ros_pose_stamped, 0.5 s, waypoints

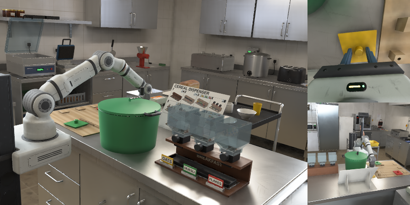R 739 -84 27, 1 0 -100, 14 99 0, 42. Base. Camera -747 -1238 641, 78 57 -25, 60 -80 5
pose: {position: {x: 0.7394, y: -0.0837, z: 0.0274}, orientation: {x: 0.069, y: 0.998, z: -0.001, w: 0.004}}
gripper: {position: 0.0422}
base: {forward: 0.0000, left: 0.0000, turn_left: 0.000}

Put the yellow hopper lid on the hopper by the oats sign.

pose: {position: {x: 0.7391, y: -0.0843, z: 0.0277}, orientation: {x: 0.069, y: 0.998, z: -0.001, w: 0.005}}
gripper: {position: 0.0000}
base: {forward: -0.0002, left: 0.0000, turn_left: 0.000}
